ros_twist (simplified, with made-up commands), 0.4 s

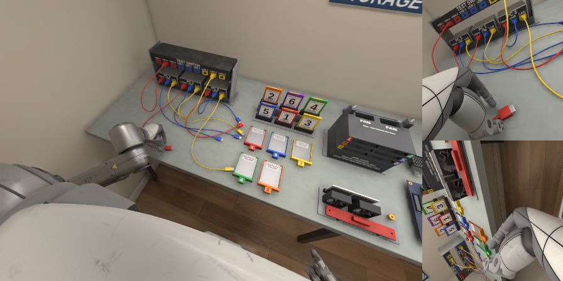R 229 -223 90, 62 72 32, 49 -4 -87, 9, tips 16 33 135, 16 68 135, 7 47 80, -11 44 71. L 417 364 27, 5 -13 -99, -93 -36 0, 14, tips 15 -29 134, 16 -71 136, 7 -47 80, -11 -43 71. Base. Head 22 55. Camera 116 29 636, 53 21 -82, 38 -93 0

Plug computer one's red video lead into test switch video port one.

right_twist: {linear: {x: 0.000, y: 0.000, z: 0.000}, angular: {x: 0.00, y: 0.00, z: 0.00}}
right_gripper: {position: 0.009}
right_thumb: {thumb_x: 0.000, thumb_y: 0.000, thumb_z: 0.000}
right_index: {index_x: 0.000, index_y: 0.000, index_z: 0.000}
right_middle: {middle_x: 0.000, middle_y: 0.000, middle_z: 0.000}
right_ring: {ring_x: 0.000, ring_y: 0.000, ring_z: 0.000}
left_twist: {linear: {x: 0.007, y: -0.015, z: -0.037}, angular: {x: 0.00, y: 0.00, z: 0.00}}
left_gripper: {position: 0.014}
left_thumb: {thumb_x: 0.000, thumb_y: 0.000, thumb_z: 0.000}
left_index: {index_x: 0.000, index_y: 0.000, index_z: 0.000}
left_middle: {middle_x: 0.000, middle_y: 0.000, middle_z: 0.000}
left_ring: {ring_x: 0.000, ring_y: 0.000, ring_z: 0.000}
cmd_vel: {linear: {x: 0.000, y: 0.000}, angular: {z: 0.000}}
head: {pan: 0.00, tilt: 0.00}
